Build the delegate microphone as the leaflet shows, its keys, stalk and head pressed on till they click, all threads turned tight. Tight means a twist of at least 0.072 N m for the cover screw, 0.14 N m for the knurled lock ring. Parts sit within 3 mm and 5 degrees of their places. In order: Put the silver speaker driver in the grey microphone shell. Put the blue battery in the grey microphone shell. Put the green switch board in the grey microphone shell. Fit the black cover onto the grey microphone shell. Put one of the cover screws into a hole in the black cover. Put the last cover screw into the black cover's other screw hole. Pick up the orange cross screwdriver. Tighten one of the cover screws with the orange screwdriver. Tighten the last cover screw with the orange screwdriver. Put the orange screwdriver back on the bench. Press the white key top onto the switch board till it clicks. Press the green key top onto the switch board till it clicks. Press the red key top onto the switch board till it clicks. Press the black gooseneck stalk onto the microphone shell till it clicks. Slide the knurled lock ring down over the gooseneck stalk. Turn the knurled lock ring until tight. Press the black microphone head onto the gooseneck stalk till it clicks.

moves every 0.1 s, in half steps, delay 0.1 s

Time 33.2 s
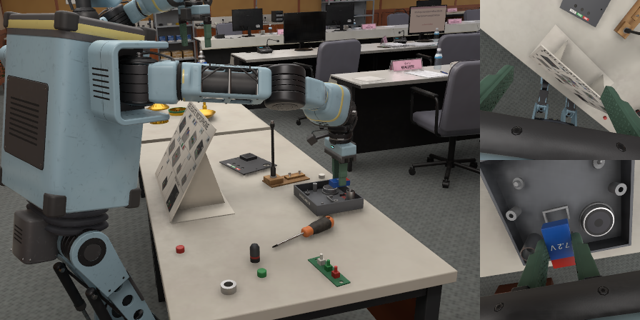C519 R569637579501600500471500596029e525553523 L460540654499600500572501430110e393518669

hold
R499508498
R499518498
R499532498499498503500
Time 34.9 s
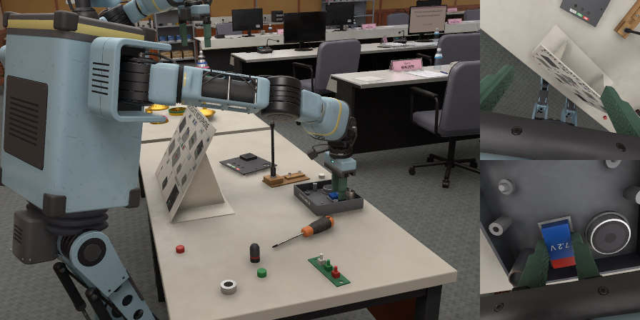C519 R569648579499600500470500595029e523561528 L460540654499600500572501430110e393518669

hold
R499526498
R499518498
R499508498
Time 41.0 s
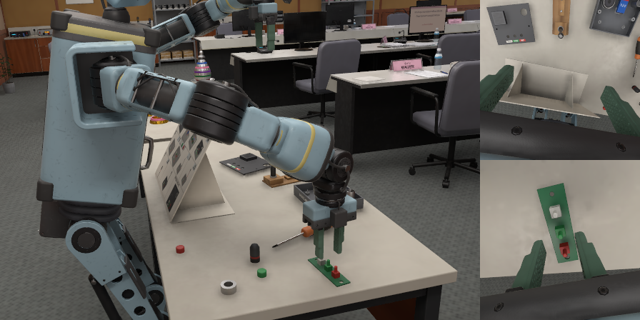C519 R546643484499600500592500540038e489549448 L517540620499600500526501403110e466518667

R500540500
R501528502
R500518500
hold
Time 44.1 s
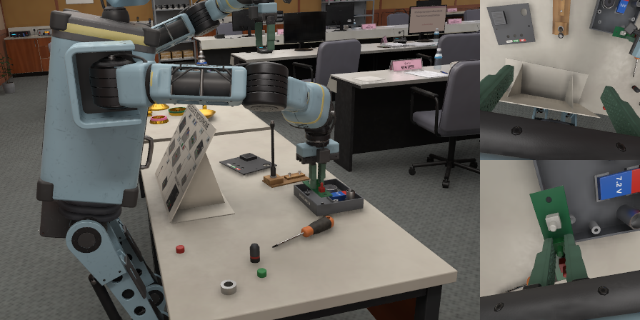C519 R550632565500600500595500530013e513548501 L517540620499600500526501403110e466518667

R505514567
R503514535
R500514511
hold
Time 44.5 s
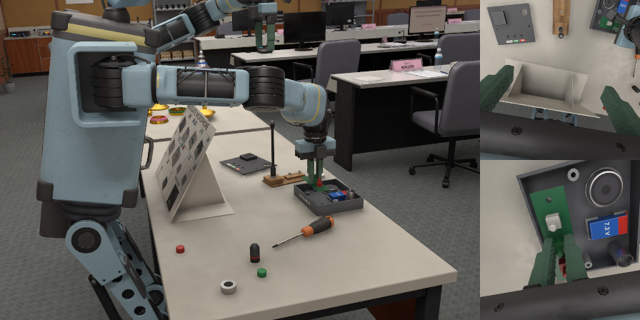C519 R551635578500600499596500529013e513552517 L517540620499600500526501403110e466518667

R501502497
hold
hold
R500512500
R499524498
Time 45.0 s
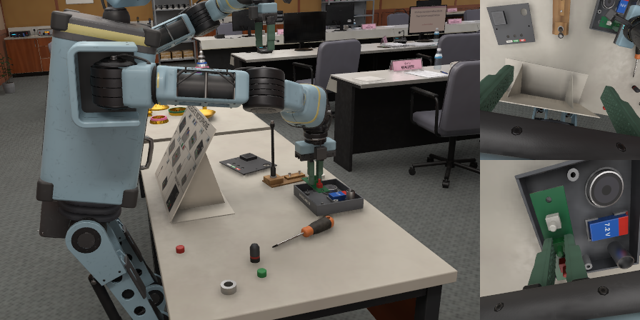C519 R551636578500600500596500529013e513553517 L517540620499600500526501403110e466518667

R497538497501500502500
R499542498
R499538498
R498528501
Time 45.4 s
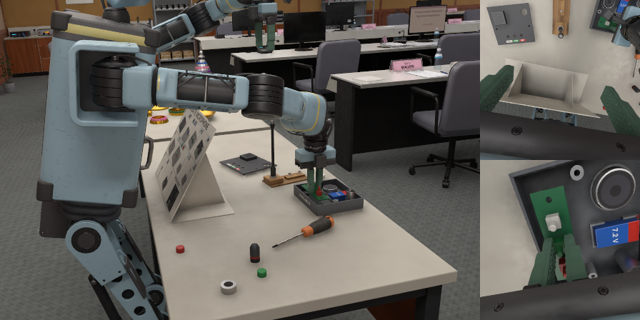C519 R551643577499600500596501529013e512558518 L517540620499600500526501403110e466518667

R500518500
R500510500
R500506500
hold
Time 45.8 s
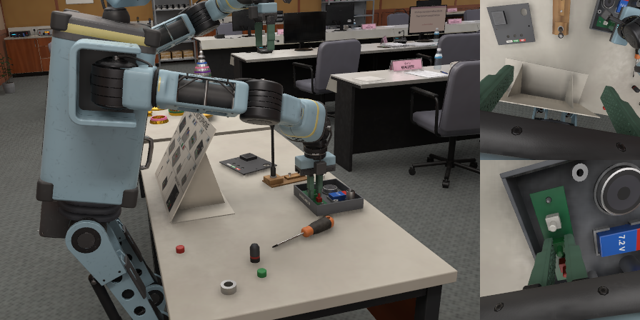C519 R551647577500600500596500529013e511561519 L517540620499600500526501403110e466518667

hold
R499506498499500503515
hold
R500504500500500500500
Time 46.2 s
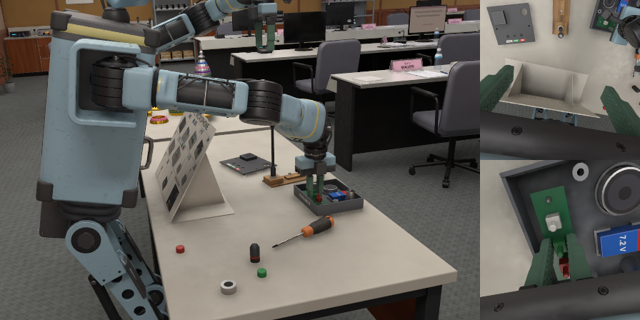C519 R551647577499600500596501529025e511561519 L517540620499600500526501403110e466518667

hold
R500496500
R500482500e503482497
R500458500500498500500e505466491
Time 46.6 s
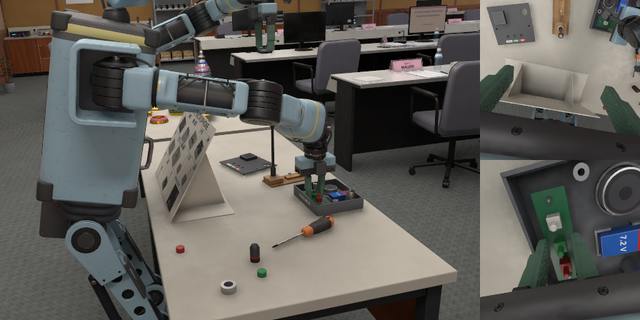C519 R550647577499600500596501529028e511561519 L517540620499600500526501403110e466518667

R502434499500492500500e508456484
R500424500500474500500e508456482
R502426499500452500500e507458484
R506428500500434500500e503460486
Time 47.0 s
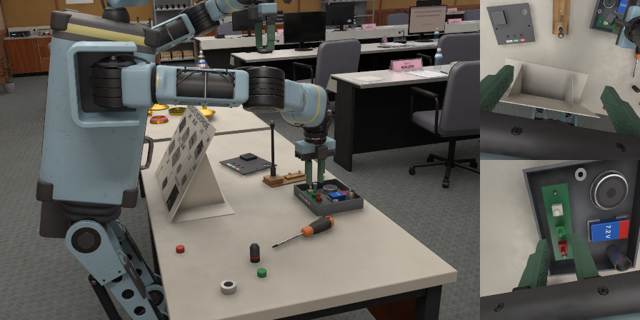C519 R551633577500600500591501542028e513553516 L517540620499600500526501403110e466518667

R504434500500422500500e504466488
R503432501500416500500e502468488
R504430498500416500500e500468489
R504432498500416500500e499468492
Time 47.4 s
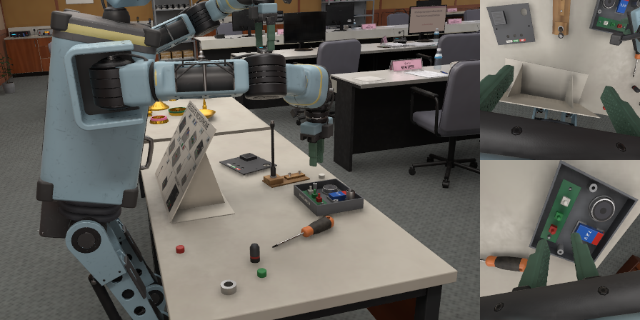C519 R552618577500600500553500585028e513545513 L517540620499600500526501403110e466518667

R504438498500420500500e500472494
R504448500500432500500e500478496
R504462500500454500500
R500480500500474500500
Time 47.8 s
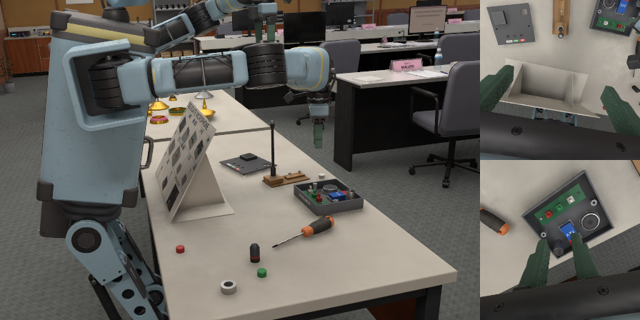C519 R552605577500600500502500600028e513538511 L517540620499600500526501403110e466518667

R500490500500490500500
hold
R500502500
hold
hold
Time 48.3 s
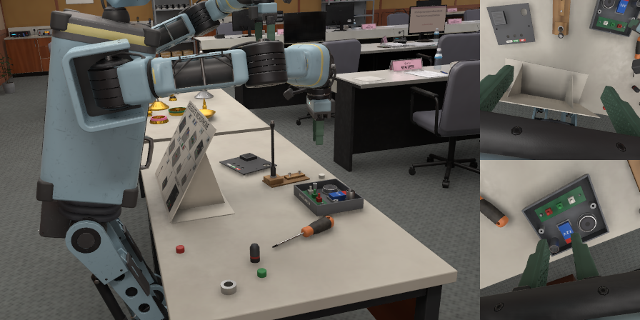C519 R552603577500600500494500600028e513537511 L517540620499600500526501403110e466518667

B500500501
B499503506
B498508514
B497515525
B496521535
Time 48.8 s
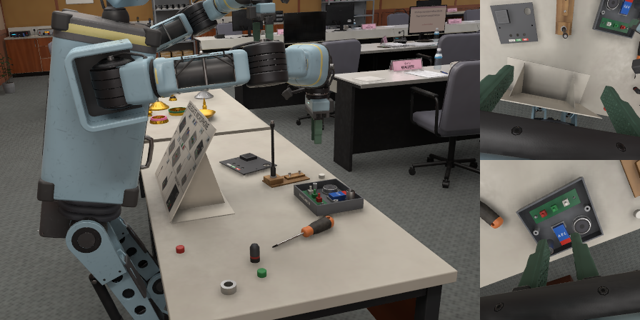C519 R551604582500600500492500600028e513538515 L515540624499600501529501404110e464518669

B495526544
B494529551
B493532557
B493534560
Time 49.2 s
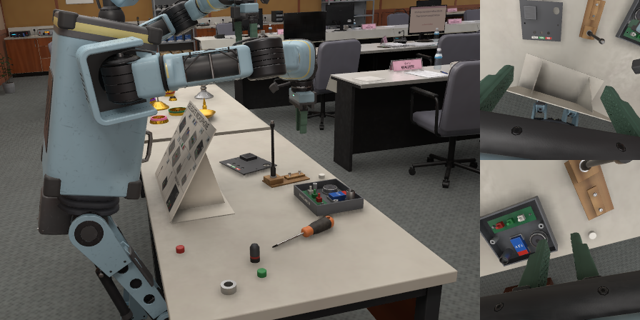C519 R542604612500600500478500598028e514538538 L500540649499600500542501409110e445518685

B493535562
B492535562
B492534560
B493532555
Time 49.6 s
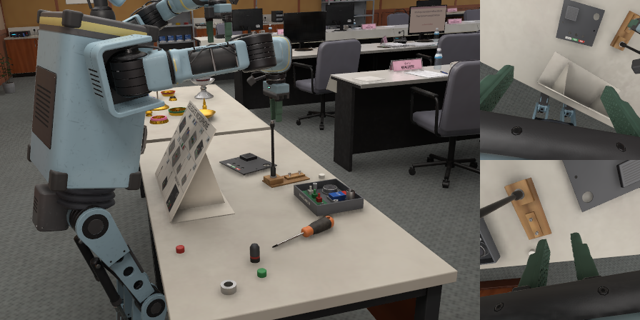C519 R524604650500600500461500592028e510538571 L476540678499600500558500418110e415518703

B494528549
B495524542
B496519534
B498513524
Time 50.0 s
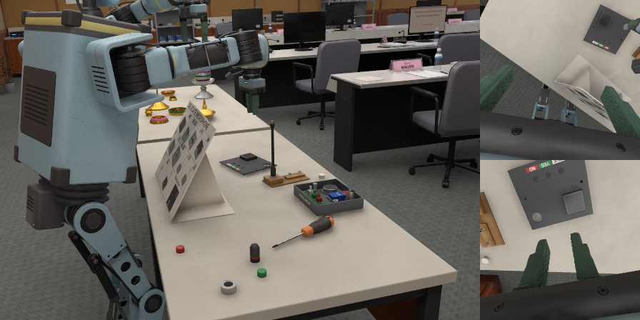C519 R505604676500600500448500585028e502538598 L453540697499600500569500427110e388518714

B499507513
hold
hold
hold
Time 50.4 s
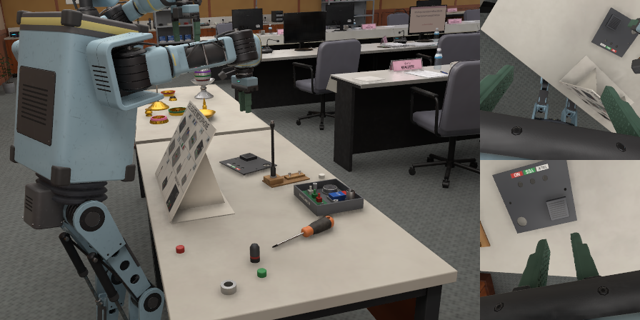C519 R500604682500600500445500584028e498538606 L447540701499600500571500430110e380518717

hold
hold
hold
hold
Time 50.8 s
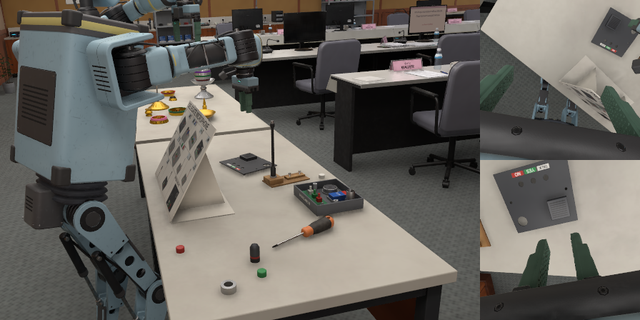C519 R500603682500600500445500584028e499538605 L448540701499600500571501430110e380518716

hold
R500520500500500500540
R500546500500500500540
R502580499500500500536
R504604498500498500500
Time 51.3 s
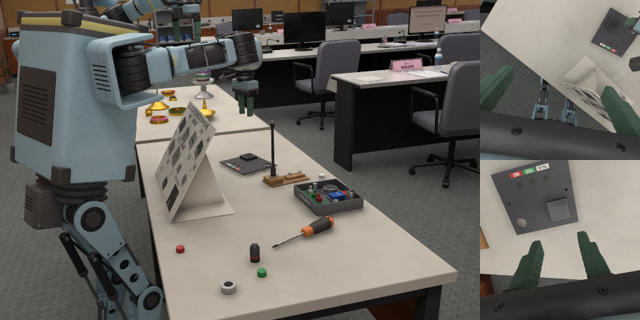C519 R500608682500600500445500584051e499540606 L448540701499600500571501430110e380518716

R503616497e490558513
R501608497
R500580500
R502550499
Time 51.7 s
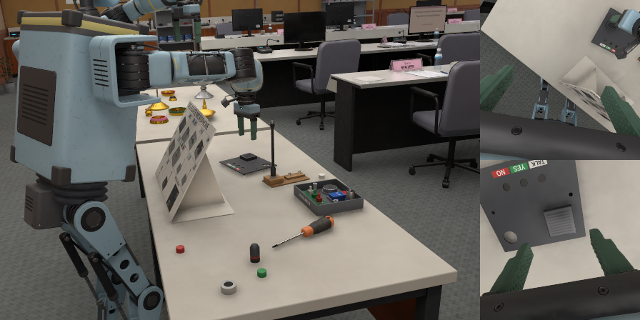C519 R501631681500600500445500583072e497552608 L448540701499600500571501430110e380518716

R503522501
hold
hold
hold
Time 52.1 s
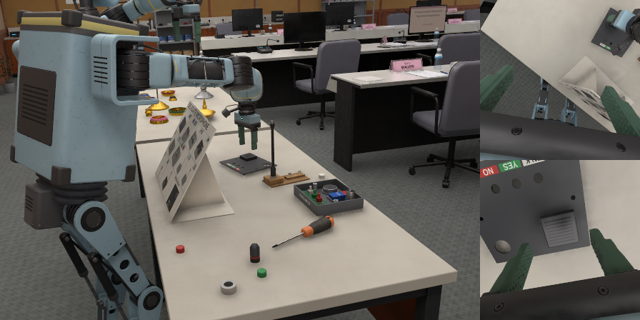C519 R501638681500600500445500583072e495557609 L448540701499600500571501430110e380518716

R499514498
R497530499
R497546499
R498548501
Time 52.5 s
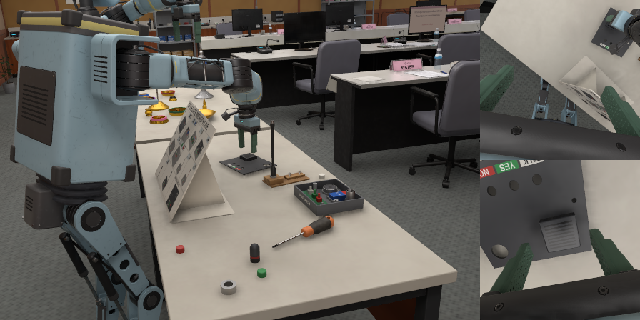C519 R500642681500600500445500583072e495559609 L448540701499600500571501430110e380518716

R500538500
R500522500
hold
hold
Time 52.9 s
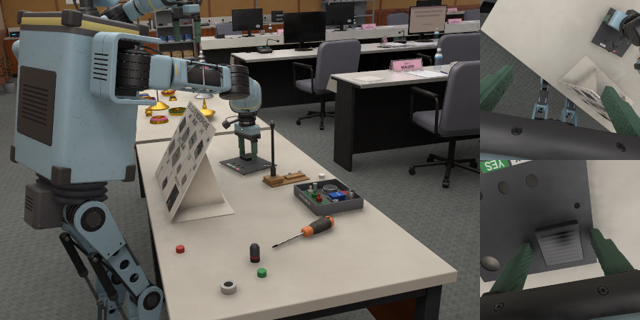C519 R500649681500600500445500583072e492564611 L448540701499600500571501430110e380518716

R500500500
hold
R500500500500502500460
R500500500500502500460
R500500500500500500460
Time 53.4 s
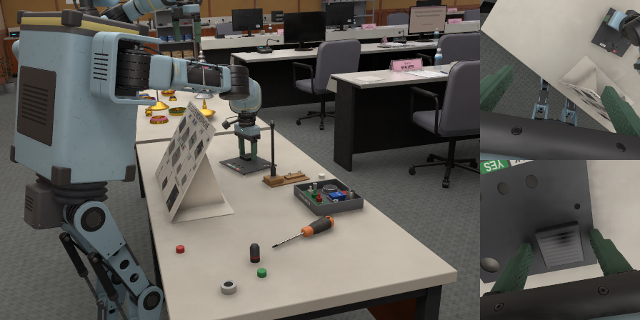C519 R500649681500600500445500584064e492564611 L448540701499600500571501430110e380518716

R500500500500498500460
R500498500500500500490
R502490499500500500490e504486500
R507478497500500500490
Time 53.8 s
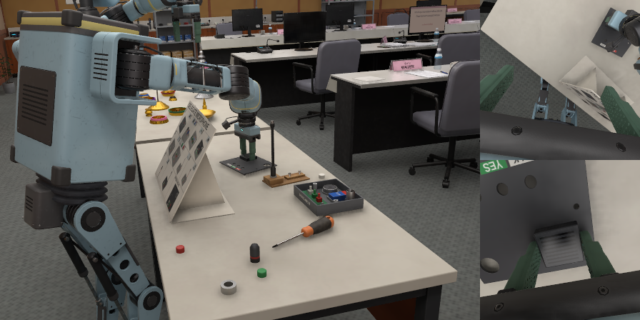C519 R500649681500600500445500584049e492564610 L448540701499600500571501430110e380518716

R528466489500502500500
R553458476500504500500
R580456463500506500500
R600458455500506500500
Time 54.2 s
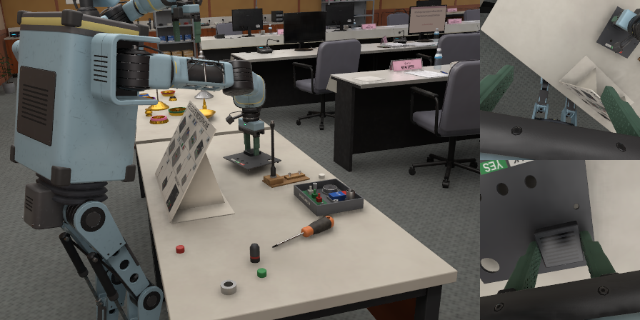C519 R506643678500600500446500584049e496560607 L448540701499600500571501430110e380518717

R609460449500506500500e523480467
R609462449500506500500e516482476
R610460451499508498500e511488485
R606462453499508498500e505496496
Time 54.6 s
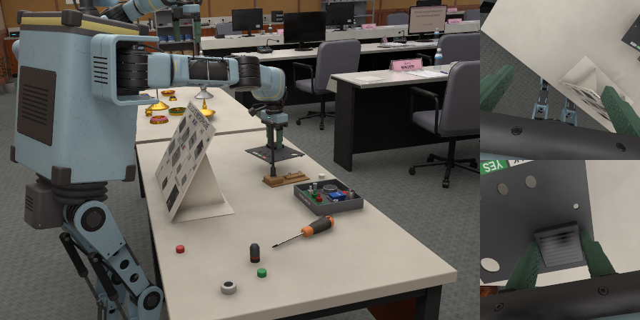C519 R529634668500600501450499587049e501556600 L448540701499600500571501430110e380518716

R589468458499506498500e500498504
R574472464499504498500e492500516
R566476465497504499500e482506531
R558482446498506501500e505498491
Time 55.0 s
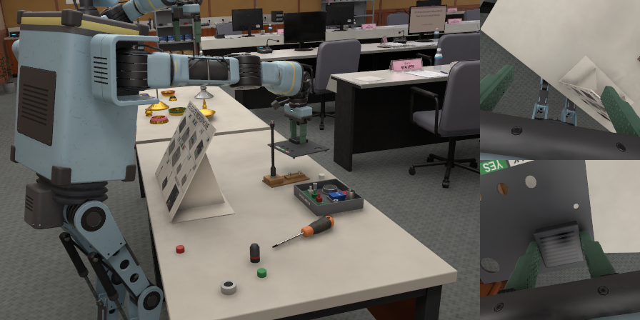C519 R548627659500600500454500589049e501555600 L448540701499600500571501430110e380518716

R549488424500506500500e537486436
R535492406502506499500e552478393
R512500402500506500500e545478382
R501506402500506500500e534482382
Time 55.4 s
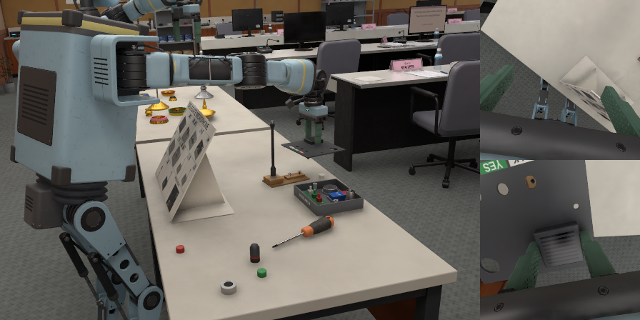C519 R559624645500600500458500591049e506553590 L448540701499600500571500430110e380518716

R498510393499506503500e526486382
R501508381501506502500e516486379
R501510374500506500500
R503508374500508500500
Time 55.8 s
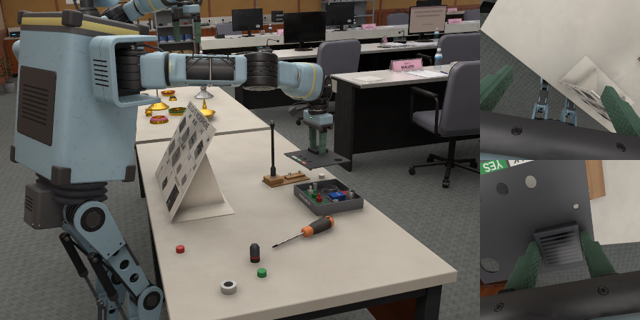C519 R559626621500600500462500592049e512550564 L448541701499600500571500430110e380518717

R500512373499508503500
R501508374499506503500
R502508376500506500500
R502510383500506500500
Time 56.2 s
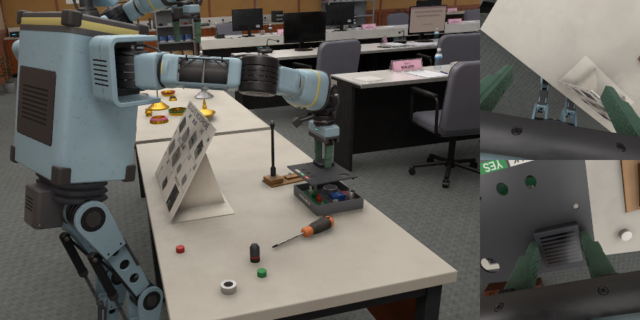C519 R560628594500600500467500594049e510549540 L448540701499600500571501430110e380518716

R502516404498506501500
R500520435
R500520468
R502514488
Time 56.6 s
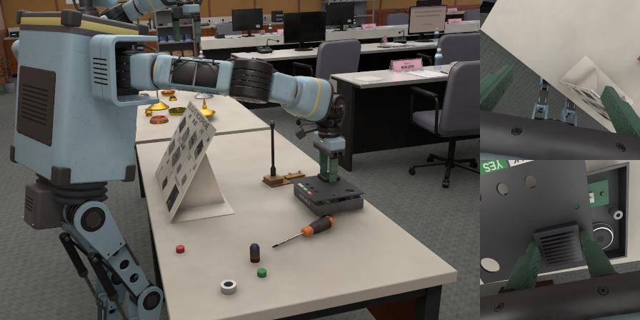C519 R560631574500600500470500596049e505549527 L448540701499600500571501430110e380518716

hold
R500502500
hold
hold
R503498518e506494515
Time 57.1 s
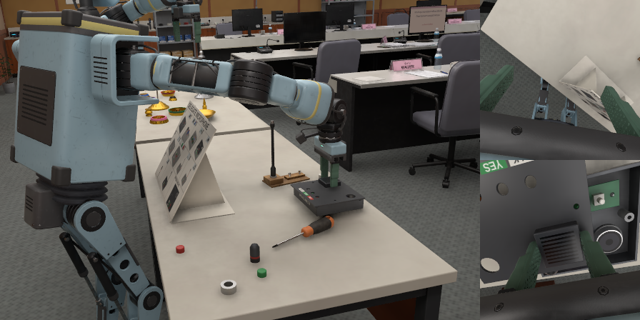C519 R560633572500600500470500596049e505550527 L448540701499600500571501430110e380518716

R508498536500502500500e512496530
R515498559e518502551
R517502575e523506566
R518504577
